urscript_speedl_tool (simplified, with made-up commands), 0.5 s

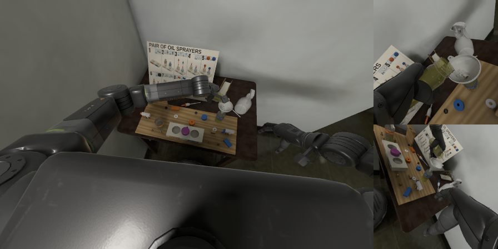R 365 527 173, 0 100 0, -40 0 92, 87, tips 15 -4 125, 24 98 126, 7 98 126, -10 41 66, -21 39 60. L 130 560 414, 4 100 1, -56 3 -83, 0, tips 17 -40 120, 20 -51 123, 5 -44 121, -12 -46 120, -27 -62 109. Base. Head 6 64. Camera 1452, 0 90 43, 100 0 0

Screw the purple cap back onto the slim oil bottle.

right: speedl(in_tool([0.000, 0.000, 0.000, 0.00, 0.00, 0.00]), a=5)
right: rq_move(21)
right: set_thumb([0.000, 0.000, 0.000])
right: set_index([0.000, 0.000, 0.000])
right: set_middle([0.000, 0.000, 0.000])
right: set_ring([0.000, 0.000, 0.000])
right: set_little([0.000, 0.000, 0.000])
left: speedl(in_tool([0.000, 0.000, 0.000, 0.00, 0.00, 0.00]), a=5)
left: rq_move(255)
left: set_thumb([0.000, 0.000, 0.000])
left: set_index([0.000, 0.000, 0.000])
left: set_middle([0.000, 0.000, 0.000])
left: set_ring([0.000, 0.000, 0.000])
left: set_little([0.000, 0.000, 0.000])
set_base([0.000, 0.000, 0.000])
set_head([0.00, 0.00])
